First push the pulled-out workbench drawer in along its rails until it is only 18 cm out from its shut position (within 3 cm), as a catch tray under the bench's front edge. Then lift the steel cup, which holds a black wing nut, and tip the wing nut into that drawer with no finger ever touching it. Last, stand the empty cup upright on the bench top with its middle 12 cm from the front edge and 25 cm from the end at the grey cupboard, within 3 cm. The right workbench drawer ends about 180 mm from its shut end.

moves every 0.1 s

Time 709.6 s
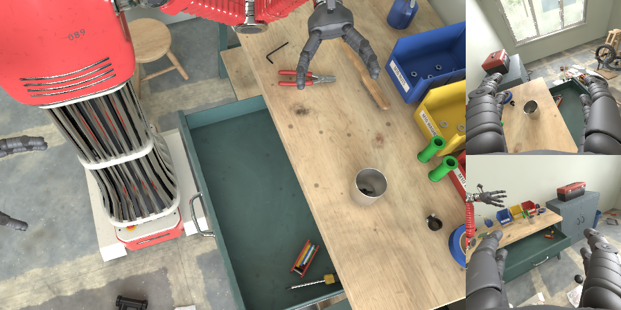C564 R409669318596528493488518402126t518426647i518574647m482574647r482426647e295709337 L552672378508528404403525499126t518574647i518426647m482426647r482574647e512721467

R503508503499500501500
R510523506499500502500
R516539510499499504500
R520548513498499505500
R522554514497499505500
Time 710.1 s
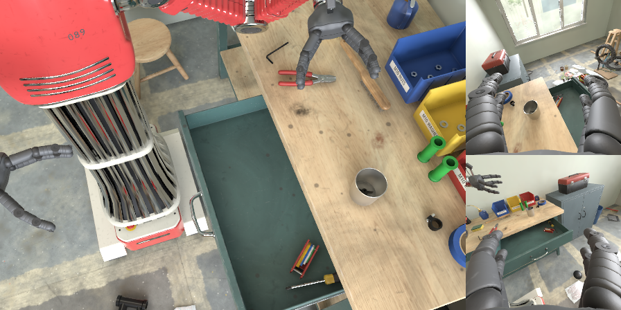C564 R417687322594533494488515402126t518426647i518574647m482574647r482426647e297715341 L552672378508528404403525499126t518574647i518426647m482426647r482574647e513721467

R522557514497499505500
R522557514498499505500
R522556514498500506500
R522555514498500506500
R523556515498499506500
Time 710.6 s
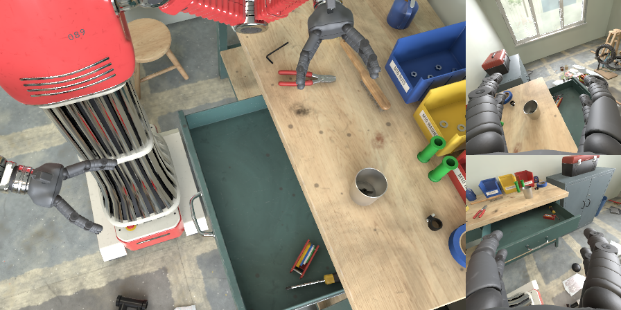C564 R429719329590542493489509401126t518426647i518574647m482574647r482426647e303728351 L552672378508528404403525499126t518574647i518426647m482426647r482574647e513721467

R523557515497499505500
R522556514497499505500
R522556514498499506500
R524555514498500506500
R526556515498500506500
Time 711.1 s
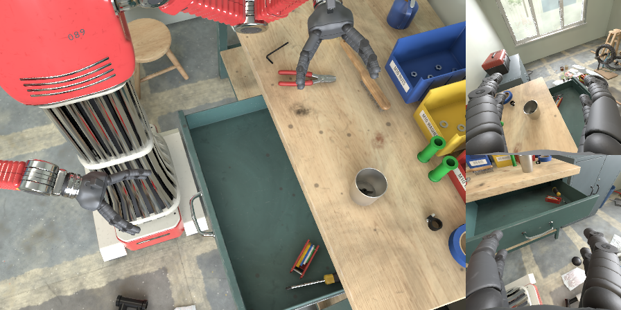C564 R442750337586551493490504401126t518426647i518574647m482574647r482426647e313739362 L552672378508528404403525499126t518574647i518426647m482426647r482574647e513721467

R527555515497499506500
R529553515498499505500
R531550515498500504500
R529540513e528509511
R526532511e525506508
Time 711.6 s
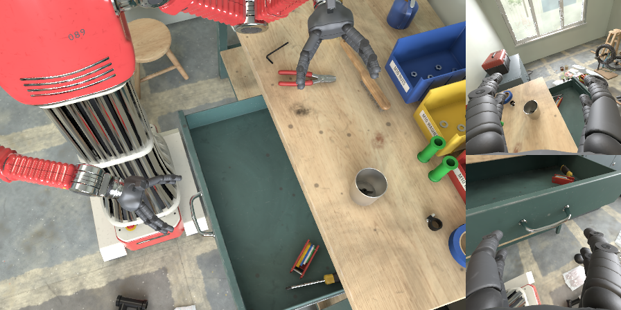C564 R458776344582556492491500400126t518426647i518574647m482574647r482426647e328746370 L552672378508528404403525499126t518574647i518426647m482426647r482574647e513721468

R518519506500500501500
R508507503
R501500501500500500500
hold
hold
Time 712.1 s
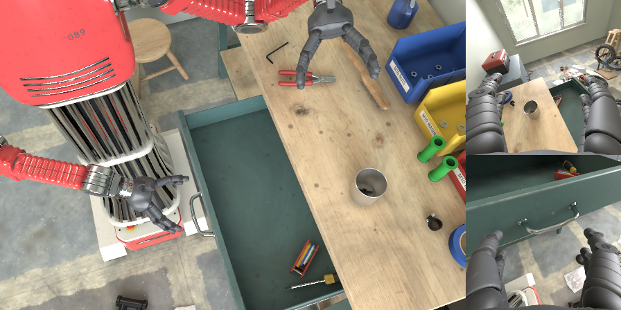C564 R461780345582556492491500400126t518426647i518574647m482574647r482426647e333747371 L552672378508528404403525499126t518574647i518426647m482426647r482574647e513721467

Re498497493
Re496493481
Re495490474
Re495488472
R500498500e497487473
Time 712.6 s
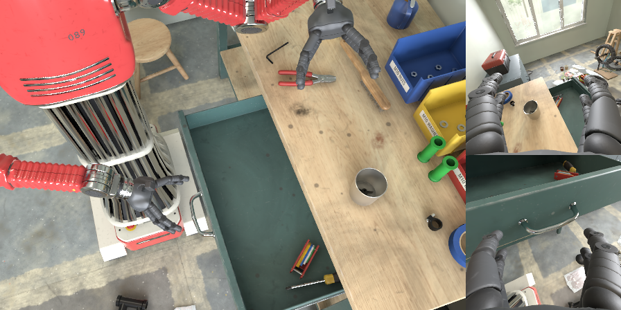C564 R461780345582556492490500400126t518426647i518574647m482574647r482426647e331743362 L552672378508528404403524499126t518574647i518426647m482426647r482574647e513721467

Re498487474 Lt500499500i500501500m500501500r500499500
R505499502e504491483 L503507498501498501500t500496500i500504500m500504500r500496500
R513499504 L509518495502496503500t500493500i500508500m500508500r500492500
R521499507 L515529492504494505500t500490500i500510500m500510500r500490500
R525499508 L519535489505493506500t500491500
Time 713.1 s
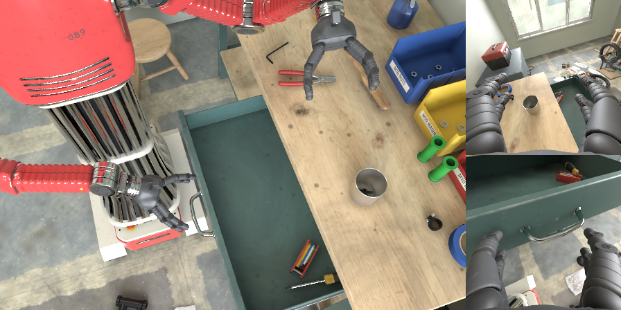C564 R467780347582556492491500400126t518426647i518574647m482574647r482426647e336740356 L557681375512533406402520494113t518564647i518436647m482436647r482564647e511723468

R529499510 L521540487506492506500t500492502i500513503m500513503r500487503
R535499512 L522543487506492506500t500504500i500501500m500501500r500499500
R536499513e535502510 L523544487506491507500t500503499i500501499m500501499r500499499
R535498512 L523543487506491507500t500500498
R533498511t501499500 L522542487506491507500t500495500i500505500m500505500r500495500
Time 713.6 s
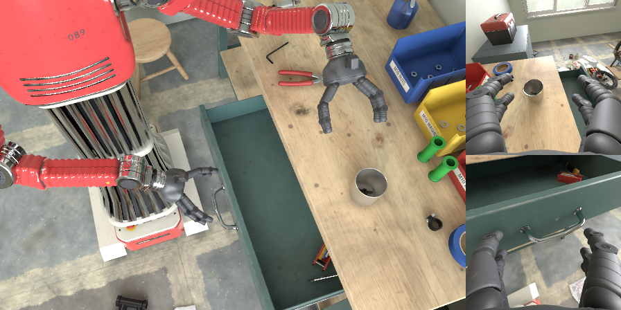C564 R484780352582556493491500400126t518426647i518574647m482574647r482426647e352740359 L569705367521545413402509481106t518562646i518441647m482441647r482559647e509725467

R533498512 L522543487506491507500t500497500i500499500m500499500r500501500
R532499512t502499500 L521541487505491506500i500499500m500499500r500501500
R529499511 L520537489505492505500
R523498509 L516530491504494505500
R518498507e519494503 L512522493503495504500
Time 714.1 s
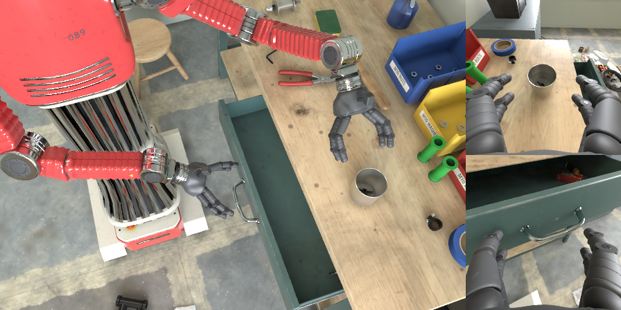C564 R498780357582557493491500400126t518427647i518574647m482574647r482426647e367739364 L579725361527555421405500468104t518560647i518441647m482441647r482559647e510726461

R512498505t501499499e512494498 L507513496502497502500
L503505499
hold
hold
hold
Rt501498499
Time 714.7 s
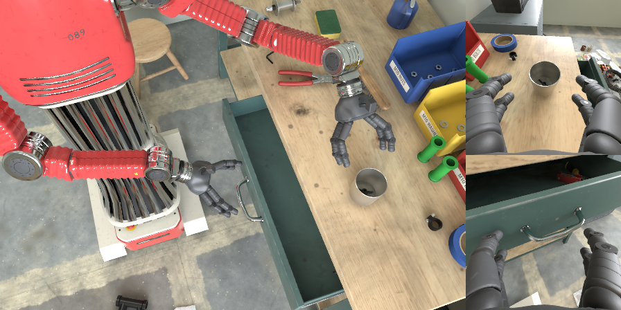C564 R500780357582556492491500400126t519426646i518574647m482574647r482426647e369737363 L581728361528556422406500466104t518560647i518440647m482440647r482559647e511726460

L500498500
hold
L500498501
Rt501499500
hold
L500499500t500499500
R491496498 L502504496t500495500i500503500m500503500r500497500
R476491495500501498500 L504512489t500495500i500504500m500504500r500496500
R462484491500501497500 L504518483500499500500t500496500i500504500m500504500r500496500
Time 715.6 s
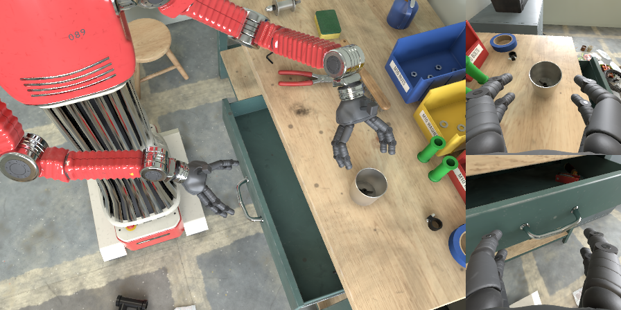C564 R495779357583556492491500400126t519425646i518574647m482574647r482426647e364739363 L582730358528556422406500466098t518556647i518443647m482443647r482557647e511727458

R454473490500500497500t499501500e450506486 L505521480t500498500i500504500m500504500r500496500
R455463493500500497500e452501484 L506521481t500498500i500504500m500504500r500496500
R459454496500500496500e457498486 L506520482t500498500i500504500m500504500r500496500
R466450500500500496500e466497488 L504516486t500497500i500505500m500505500r500496500
R471449502500500496500e474495489 L503512490t500497500i500505500m500505500r500495500
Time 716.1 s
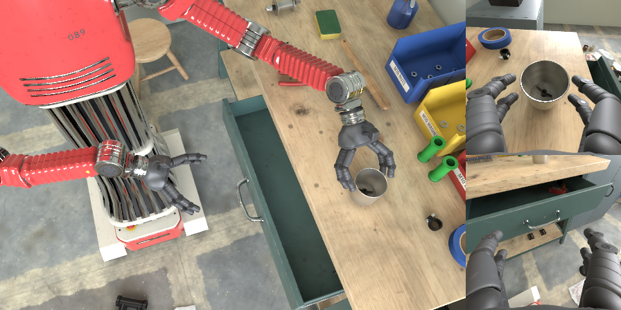C564 R473759354586550492490501400126t519426646i518574647m482574647r482426647e341740356 L585741348528556422406500466088t518553647i518448647m482448647r482552647e511729450

R475453502 L502507494t500497500i500505500m500505500r500495500
R480462502500500498500 Lt500497500i500505500m500505500r500495500
R487476502500500498500 Lt500497500i500505500m500505500r500495500
R495489501 Lt500497500i500505500m500505500r500495500
L500499500t500496500i500505500m500505500r500495500
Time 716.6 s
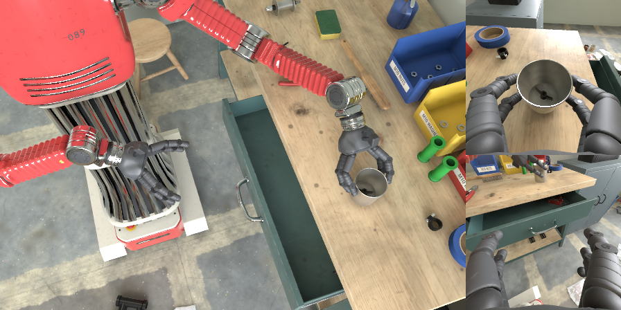C564 R464743354588547491490501401126t518426646i518574647m482574647r482426647e334738353 L585743347529556422406500465076t518548647i518456647m482456647r482544647e511729449

Lt500496500i500505500m500505500r500495500
Lt500496500i500500499m500505500r500499500
Lt500501500m500505500r500501500
Lt500498500i500504500m500503500r500497500
Lt500494500i500510500m500508499r500490499
Lt500493500i500510500r500489499
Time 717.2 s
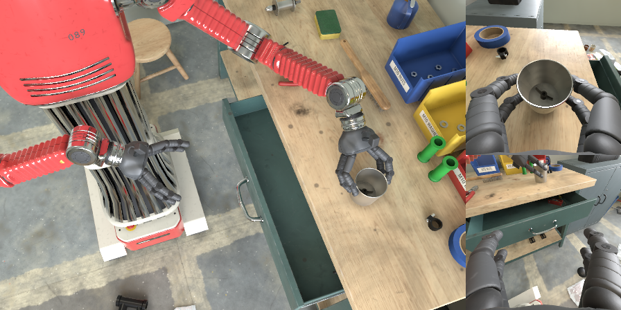C564 R465743354588547492490501401126t519426646i518574647m482574647r482426647e334738353 L585744347529556422406500465072t518545647i518457646m482460647r482542647e511729448

R500498501 Lm500508499
Lr500491499
hold
hold
L499486499
L496475495
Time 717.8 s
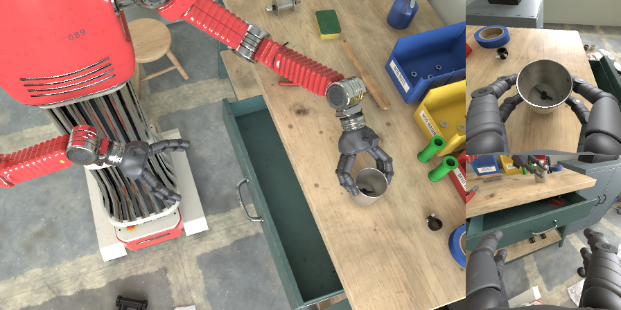C564 R465743355588547492490501401126t519426646i518574647m482574647r482426647e334738353 L585742346528556422406500465072t518545647i518457646m482460647r482542646e512728448

R499498500 L487472483500501500500
L476479469500502500500
L469489459500502500500
L464498453500502500500
L463503452500503500500
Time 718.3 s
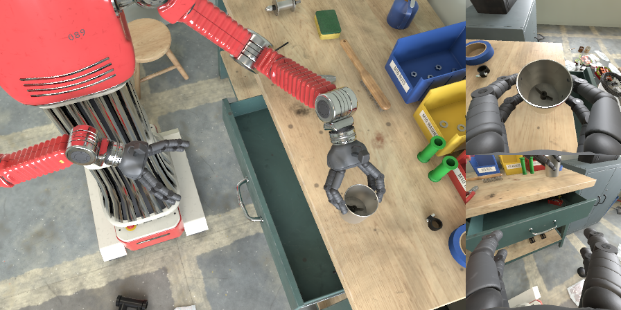C564 R465742354588547491490501401126t518426646i518574647m482574647r482426647e334738353 L572734329526557422405500468072t518545647i518457646m482460647r482542646e512729438

L463502453
R500499501 L463503453500502500500
L464502455500503500500
L471502463
L478501472499501500500
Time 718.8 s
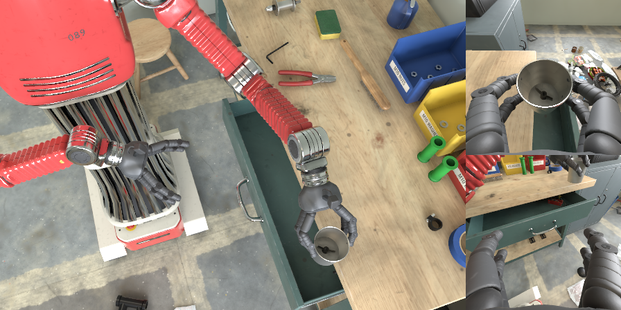C564 R465742354588547491490501401126t519426646i518574647m482574647r482426647e334738353 L555736307523557421404500472072t518545647i518457646m482460647r482542646e507732421

L487499485499501500500
L495498496
hold
L500499501
L500499500501499501500
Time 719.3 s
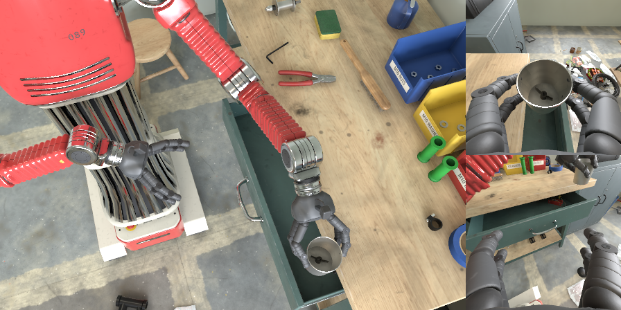C564 R465742354588547492490501401126t518426646i518574647m482574647r482426647e334738353 L550737301522557421404500473072t518545647i518457646m482460647r482542646e505732418

L500498500507495505500
L500498499512490510500
L500497498516485516500
L499498498516481520500
L500497498513478523500
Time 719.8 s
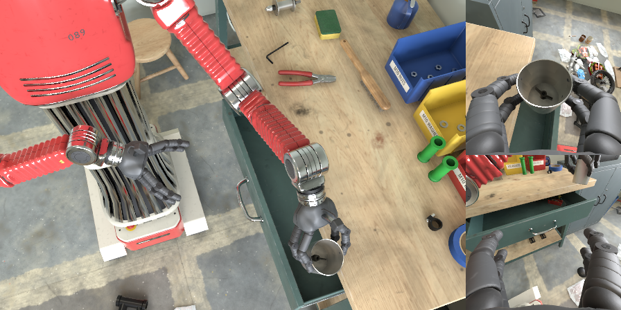C564 R465742354588547491490501401126t519426646i518574647m482574647r482426647e334738353 L550737301522576439413487452072t518545647i518457646m482460647r482542646e506727404

L500499499510476525500
L501499500507475526500e499481470
L501499500504474525500
L501499501502474524500
L500500501501473524500
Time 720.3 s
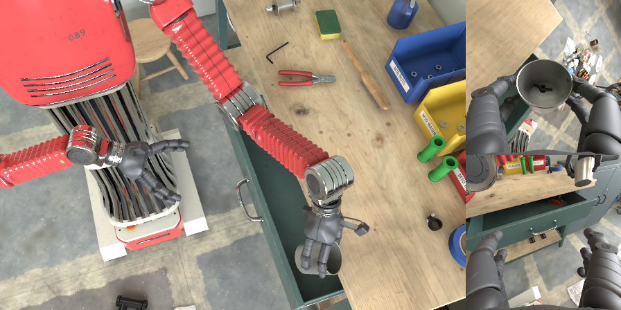C564 R465742354588547491490501401126t519426646i518574647m482574647r482426647e334738353 L551738301506589456457462418072t518545647i518457646m482460647r482542646e504718388

L500500501500473522500
L500500502499471522500
L500500502498471522500
L499501502498472521500
L499501503497472521500
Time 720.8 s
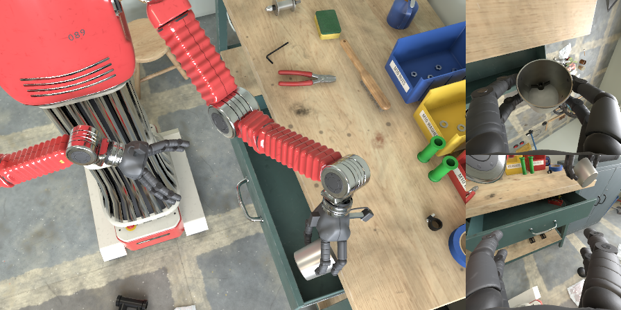C564 R465742354588547492490501401126t519426646i518574647m482574647r482426647e334738353 L550739301492588453520455413072t518545647i518457646m482460647r482542646e500716382

L498501502496471521500
L499501502496471521500
L499500502495472521500e476501484
L499500502494474520500e465493471
L497501502494477519500e462484465
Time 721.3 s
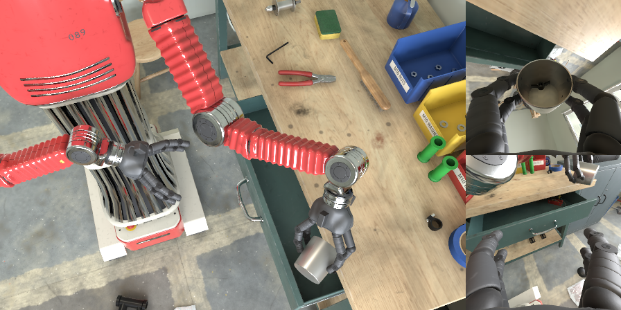C564 R465742354588547492490501401126t518426646i518574647m482574647r482426647e334738353 L550740301486578439575468442072t518545647i518457646m482460647r482542646e489716375

L496501502492477519500e463477465
L497501502489476519500e466473468
L496503502487478518500e473475475
L496504501484482517500e481483485
L497503501483487514500e490488491
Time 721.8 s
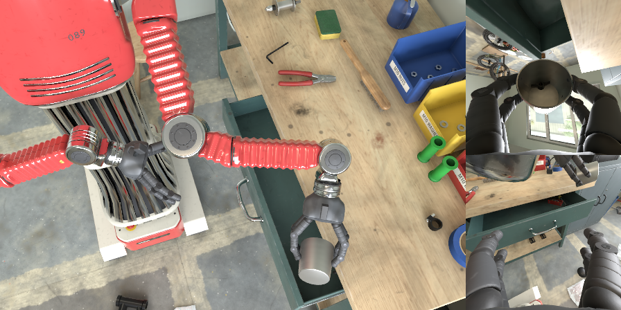C564 R465742354588547492490501401126t519426646i518574647m482574647r482426647e334738353 L548742301490557419598492482072t518545647i518457646m482460647r482542646e473705361

L499502502484493510500e499490494
L499500501489497505500
L499499501495499502500
hold
L500498501
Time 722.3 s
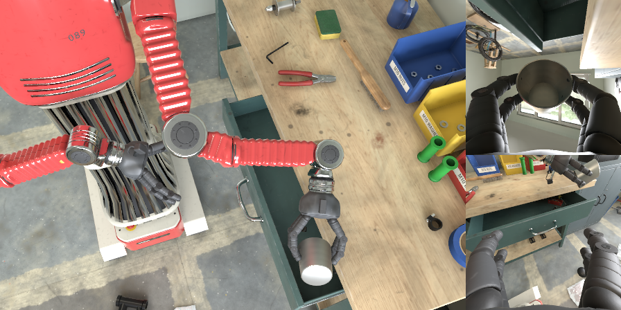C564 R465742354588547492490501401126t518426646i518574647m482574647r482426647e334738353 L547742301491542410599500489072t518545647i518457646m482460647r482542646e472702359

hold
hold
hold
hold
hold
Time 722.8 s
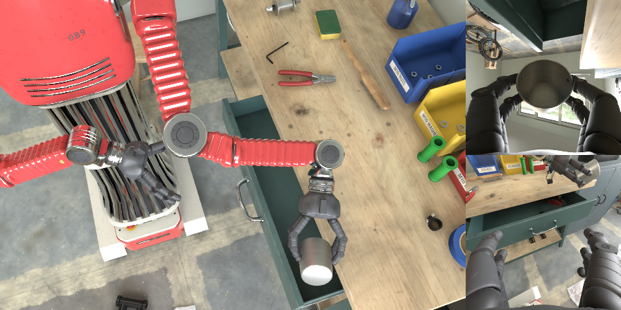C564 R465742354588547492490501401126t518426646i518574647m482574647r482426647e334738353 L548742301490542410599500489072t518545647i518457646m482460647r482542646e473702359

hold
L501492502499502490500e497491495
L503485503499504479500e492490494
L507480506500506469500e488499497
L511481509502507464500
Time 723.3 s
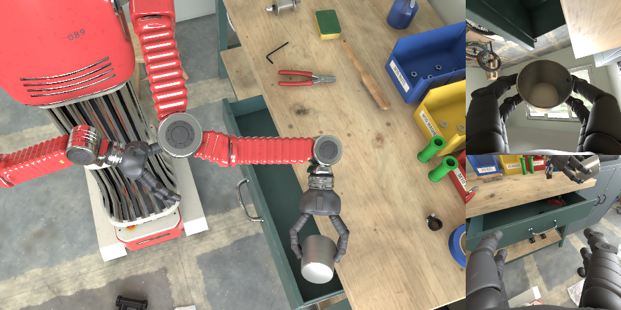C564 R465742354588547492490501401126t519426646i518574647m482574647r482426647e334738353 L549739302496543410597480486072t518545647i518457646m482460647r482542646e470700358

L516484512504508460500
L518489514505509460500e496525514
L519494515506510461500e500529517
L520497516508510461500
L520497515510510461500e502521515
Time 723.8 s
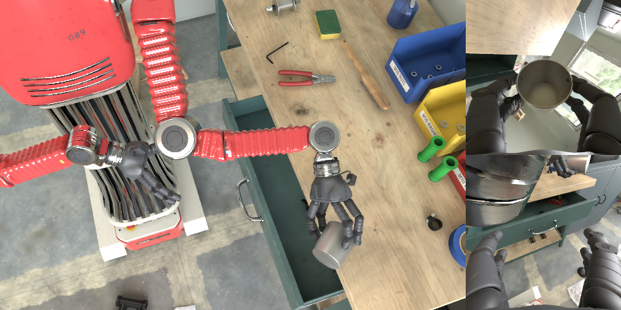C564 R465743355588547492490501401126t518426646i518574647m482574647r482426647e334739353 L560733310516548414549420464072t518545647i518457646m482460647r482542646e468712364

L520497515511510461500e502511509
L520497516513511462500e502504504
L520498516515511463500e502502502
L520498515517512464500e503502502
L520498515519512465500e503502502
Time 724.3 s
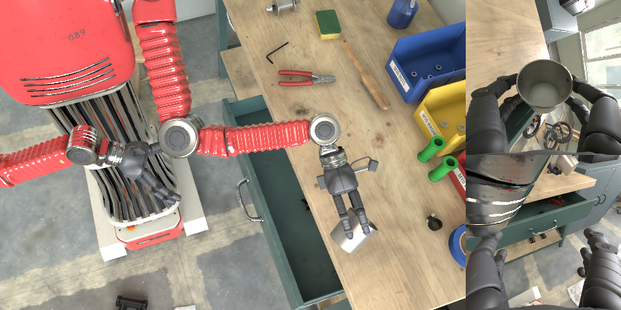C564 R465742354588547492490501401126t518426646i518574647m482574647r482426647e334738353 L571733318535552422479423440072t518545647i518457646m482460647r482541646e470716367

L520498515520512466500e503503503
L519500515521513467500e503503504
L518504514523513469500e503503503
L517507513523513471500e501500501
L514512511520511477500e501501501
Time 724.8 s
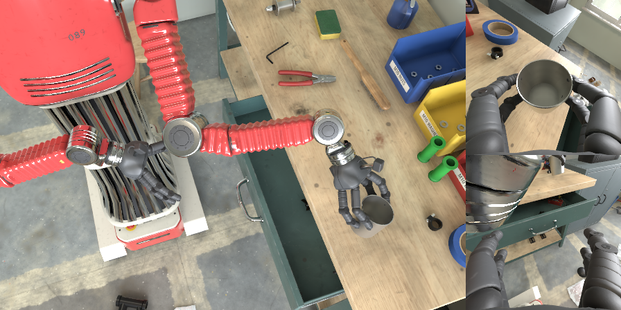C564 R465742354588547492490501401126t519426646i518574647m482574647r482426647e334738353 L582735325550556434431479431072t518545647i518457646m482460647r482541646e472717369

L512515509514508483500e502502502
L509518508508504491500e502501501
L506515506e503501501
L503509503e502501502
hold
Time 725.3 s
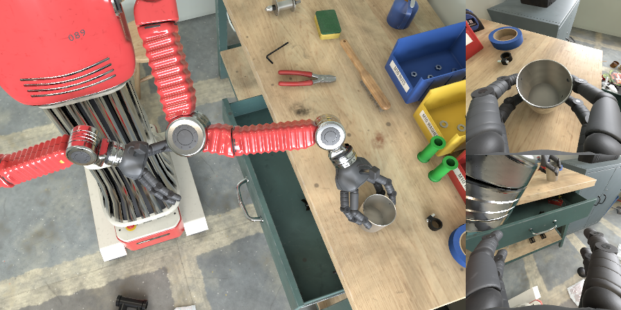C564 R465742354588547492490501401126t519426646i518574647m482574647r482426647e334738353 L587744329554557438424500434072t518545647i518457646m482460647r482542646e473718370

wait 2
Lt500496500i500507500m500506500r500494500
Lt500499500i500502500m500502500r500498500
Lt500501500i500499500m500499500r500501500
hold
Lt500501500i500499500m500499500r500501500
Lt500501500i500499500m500499500r500501500
Lt500502500i500498500m500498500r500502500
hold
L499498502t500501500i500498500m500498500r500502500
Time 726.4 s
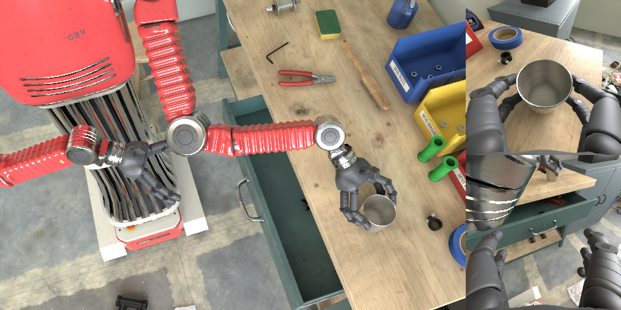C564 R465742354588547492490501401126t519426646i518574647m482574647r482426647e334738353 L587744329554557438425499434078t518548647i518454647m482457647r482544646e473718370

L496492506t500503500i500495500m500492500r500506500
L491485511t500507500i500492500m500489500r500509500e492495493
L486477516t500509500i500490500m500488500r500511500e488493491
L482472520t500508500i500491500m500490500r500510500e487494493
L480467524e487493492
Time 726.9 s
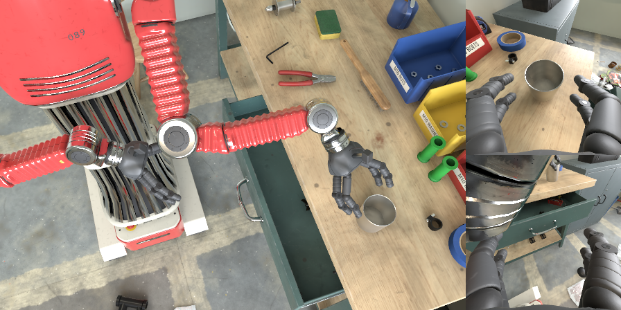C564 R465742354588547492490501401126t519426646i518574647m482574647r482426647e334738353 L580734336554556438425500434099t518558647i518443647m482443647r482557647e469716367

L477463526e488495493
L479466524
L483474519
L491484512
hold
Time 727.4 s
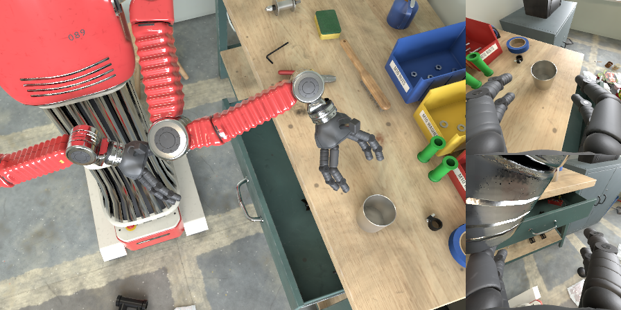C564 R465742354588547492490501401126t519426646i518574647m482574647r482426647e334738353 L572721346554556438425500434102t518559647i518442647m482441647r482559647e464713364

hold
hold
hold
hold
hold
